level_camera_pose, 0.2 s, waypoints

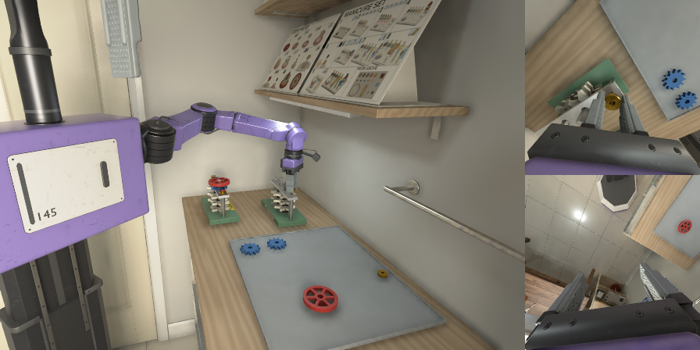R -148 -9 240, 0 100 0, 55 0 84, 94. L 120 415 1137, 0 100 0, -49 0 -87, 28. Base. Camera 572, 0 30 95, 100 -1 0
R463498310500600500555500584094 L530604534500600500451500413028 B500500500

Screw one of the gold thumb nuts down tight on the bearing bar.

L530605534500600500451500413001
